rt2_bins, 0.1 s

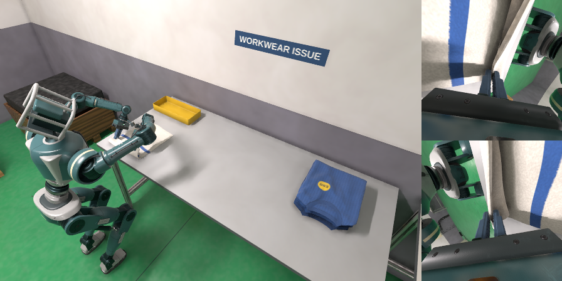R 376 -137 864, -68 0 -74, 74 0 -68, 10. L 399 100 828, -66 -1 -75, -75 0 66, 6. Base. Camera -273 -1182 1923, 62 43 -66, 58 -82 0

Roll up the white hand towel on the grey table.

0 131 128 125 128 128 128 235 128 128 128 128 128 128 238 128 128 128
